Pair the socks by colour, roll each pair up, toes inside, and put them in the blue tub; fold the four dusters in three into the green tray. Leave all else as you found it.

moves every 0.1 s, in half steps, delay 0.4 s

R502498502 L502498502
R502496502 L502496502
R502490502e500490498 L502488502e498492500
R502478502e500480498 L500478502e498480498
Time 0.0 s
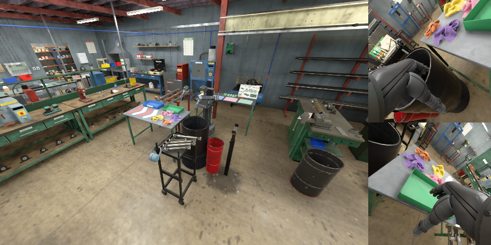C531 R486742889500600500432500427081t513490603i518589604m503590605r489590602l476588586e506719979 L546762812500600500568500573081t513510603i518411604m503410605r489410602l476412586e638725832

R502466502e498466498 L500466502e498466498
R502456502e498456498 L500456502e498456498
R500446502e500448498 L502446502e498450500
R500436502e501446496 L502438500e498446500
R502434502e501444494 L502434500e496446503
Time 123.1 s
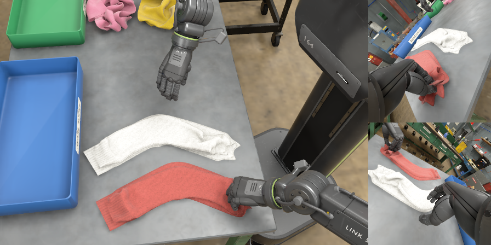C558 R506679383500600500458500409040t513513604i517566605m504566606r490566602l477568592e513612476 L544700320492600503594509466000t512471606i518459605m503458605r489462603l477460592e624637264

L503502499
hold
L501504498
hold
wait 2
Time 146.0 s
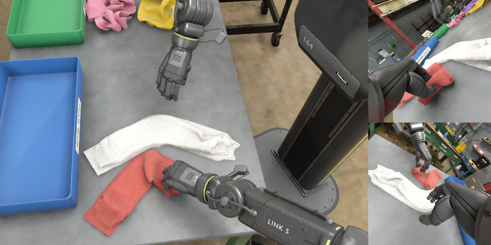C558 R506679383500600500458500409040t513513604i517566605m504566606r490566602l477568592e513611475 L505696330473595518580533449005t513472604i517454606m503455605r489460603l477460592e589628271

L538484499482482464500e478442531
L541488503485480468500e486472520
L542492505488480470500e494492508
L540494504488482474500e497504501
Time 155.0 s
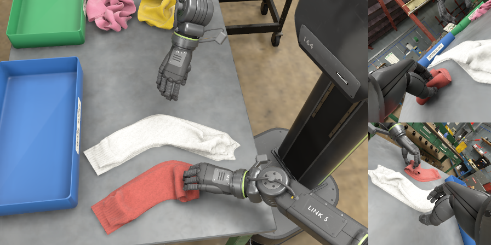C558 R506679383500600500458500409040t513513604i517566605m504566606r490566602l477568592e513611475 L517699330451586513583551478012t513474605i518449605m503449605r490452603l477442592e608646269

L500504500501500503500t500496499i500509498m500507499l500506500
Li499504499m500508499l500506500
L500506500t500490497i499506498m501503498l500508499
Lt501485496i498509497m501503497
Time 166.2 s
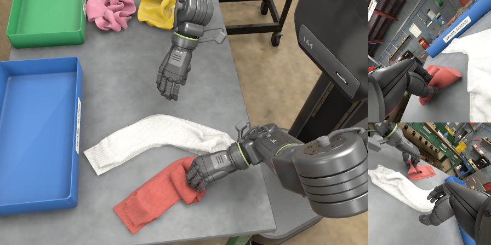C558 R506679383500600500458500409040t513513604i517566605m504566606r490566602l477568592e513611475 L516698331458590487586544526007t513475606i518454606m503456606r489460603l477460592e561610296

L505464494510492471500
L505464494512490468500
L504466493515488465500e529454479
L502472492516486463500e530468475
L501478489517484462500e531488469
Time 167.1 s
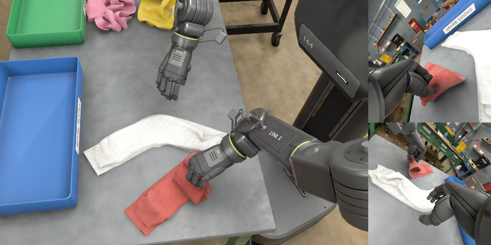C558 R506679383500600500458500409040t513513604i517566605m504566606r490566602l477568592e513611475 L518691329485599494591516537007t513475606i518455606m503456606r489460603l477460592e568601289

L496490489518484469500e503496499
L494490490518484473500e499498502
L496492491514486476500
L498496495510492485500
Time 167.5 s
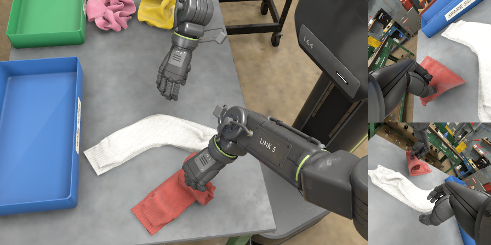C558 R506679383500600500458500409040t513513604i517566605m504566606r490566602l477568592e513611475 L518688327509599505587490547007t513475606i518455606m503456606r489460603l477460592e573602284

L501498498506496492500
hold
hold
hold
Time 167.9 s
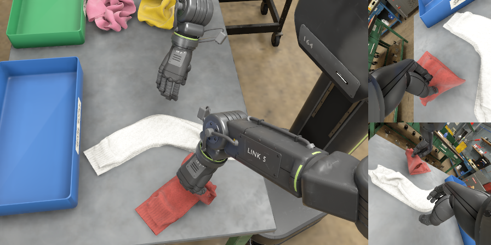C558 R506679383500600500458500409040t513513604i517566605m504566606r490566602l477568592e513611475 L517687326524596516580471553007t513475606i518455606m503457606r489460603l477460592e573601284

L495502493504496493500
L487506485510494485500
L478510478515490479500
L473512473520488474500
L468514471521484472500
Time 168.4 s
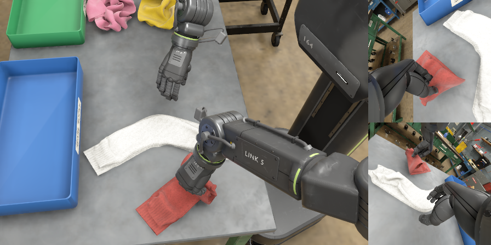C558 R506679383500600500458500409040t513513604i517566605m504566606r490566602l477568592e513611475 L517687326526595518579468553007t513475606i518455606m503457606r489460603l477460592e573601284

L467516468523484471500
L467520468525486472500
L470526470525488472500
L476528472523490476500
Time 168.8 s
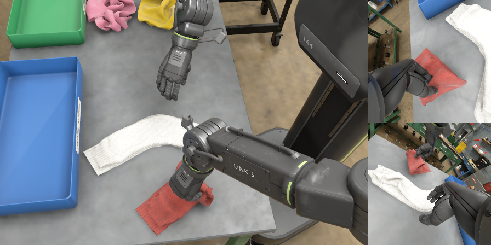C558 R506679383500600500458500409040t513513604i517566605m504566606r490566602l477568592e513611475 L514688323535590526572456554007t513475606i518455606m503457606r490460603l477460592e572605284

L481528479519492480500
L488518487513494488500
L496510494
hold
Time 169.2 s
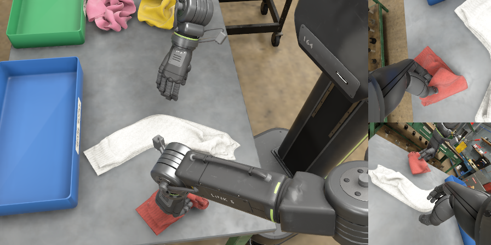C558 R506679383500600500458500409040t513513604i517566605m504566606r490566602l477568592e513611475 L508691318547577542557437552007t513475606i518455606m503457606r490460603l477460592e568614287

hold
hold
hold
L502496501t500487496i499504498m501499499r499497500l499496501
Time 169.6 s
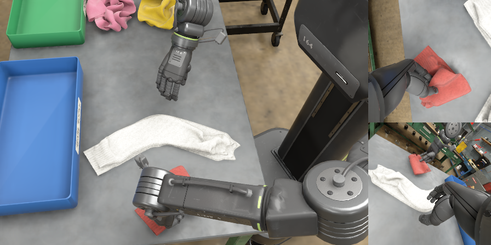C558 R506679383500600500458500409040t513513604i517566605m504566606r490566602l477568592e513611475 L506695315552568551549427548007t513475606i518455606m503457606r490460603l477460592e565621290

L501494498499500502500t500497498i499494500m501491500r500492500l498488501
L499492497496500503500t500504499i500488500m501489500r500484500l499479501
L498492495495500506500t500506499i500486500m500489499l501486500
L496492494491500509500t500506499i500490498m500491499r501493499
Re498500499 L496490491487500513500t500503500i500497499m500495500r500495499l502497499e504476496
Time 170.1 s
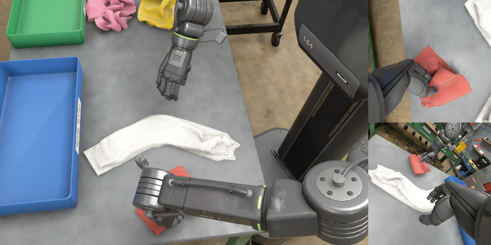C558 R506679383500600500458500409040t513513604i517566605m504566606r490566602l477568592e513611475 L506695315552569551549427548008t513475606i518454606m503455606r489458603l476458592e565621290

L492488489481500520500t500501500e508468493
L492484489478500522500r500497500e508462493
L493482492476500526500t500499500e508460493
L495478493475500528500
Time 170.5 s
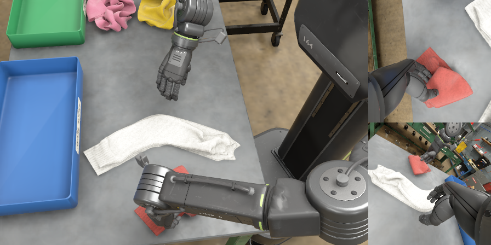C558 R506679383500600500458500409040t513513604i517566605m504566606r490566602l477568592e513611475 L505694314550572548552431551027t513480604i518440605m503442605r490444602l476441593e565620290

L496478494475500528500
L500478496472500529500
L503478499472500529500e511466496
L508476506470500530500e512474495
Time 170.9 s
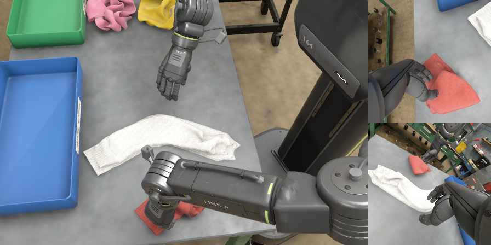C558 R506679383500600500458500409040t513513604i517566605m504566606r490566602l477568592e513611476 L502692312539584537560446559027t513480604i518441605m504441605r490441602l477439592e567614288

L512474508472500529500
L510480507480500521500
hold
hold
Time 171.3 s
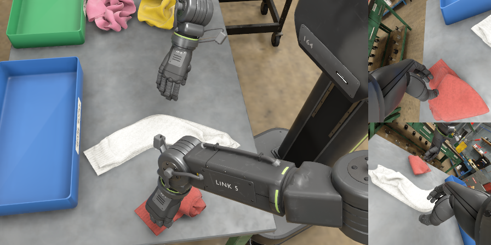C558 R506679383500600500458500409040t513513604i517566605m504566606r490566602l477568592e513611475 L501689311523595523568467566026t513480604i518441605m504441605r490441602l477439592e569606287

hold
hold
L508494506495504506500t500506500i500494500m500494500r500494500l500494500
L514492512489510513500t500512500i500489500m500489500r500489500l500488500
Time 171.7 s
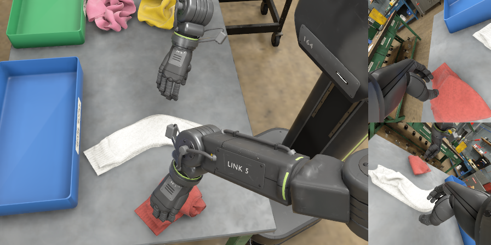C558 R506679383500600500458500409040t513513604i517566605m504566606r490566602l477568592e513611475 L502686312512599512571483569026t513480604i518441605m504441605r490441602l477439592e570603286

L522490518485514517500i500490500m500490500r500489500l500490500
L528494521483516521500i500494500e509500491
L533496523481518524500l500499499e513514484
L536498527479520528500e510518485
L544504533479524528500
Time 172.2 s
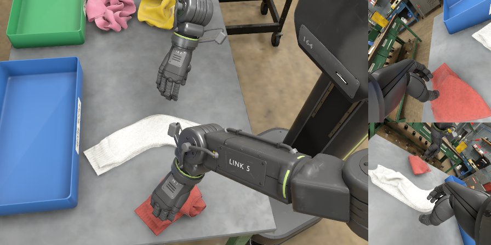C558 R506679383500600500458500409040t513513604i517566605m504566606r490566602l477568592e513611475 L503685313510599509572487568037t513485604i518436605m504435606r490435602l477433593e571602286

L549512536480524530500l500499500
L551524537481526529500
L547534535483524530500
L532540525487518525500e487546504
